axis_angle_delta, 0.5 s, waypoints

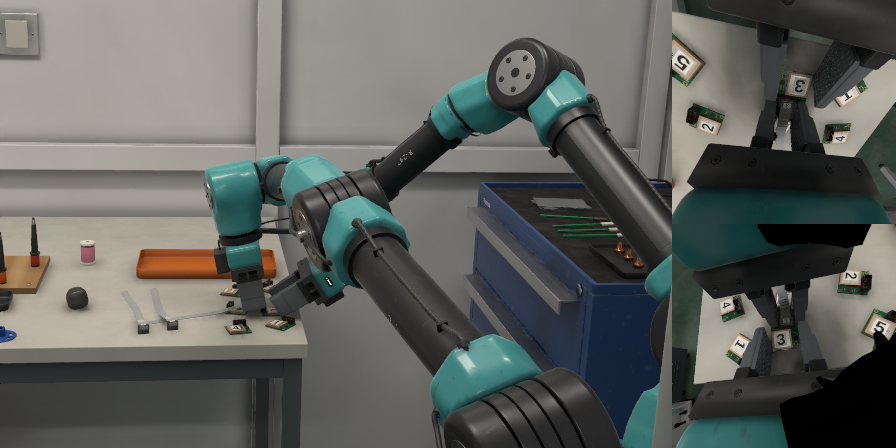R 731 -172 23, 55 64 -54, 75 -66 -1, 35. L 765 -141 23, -13 -14 -98, -76 65 1, 22. Camera -439 1004 606, 64 -72 -26, -74 -67 3

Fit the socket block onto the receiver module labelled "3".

right position: 0.0 0.0 0.0; rotation: 0.18 0.41 0.89 0.1; gripper: 2.6
left position: 0.0 0.0 0.7; rotation: 0.92 -0.09 0.39 0.1; gripper: 2.2
